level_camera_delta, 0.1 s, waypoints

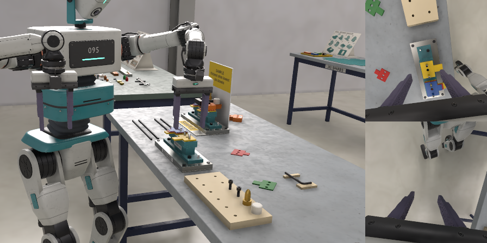R -368 393 1250, 0 100 0, 93 0 37, 70. L 44 416 1405, -2 100 7, -94 0 -33, 85. Base. Camera 546, 1 28 96, 100 -5 0

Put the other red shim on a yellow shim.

R501500501500500500500 L532497515500508500504 B500500500
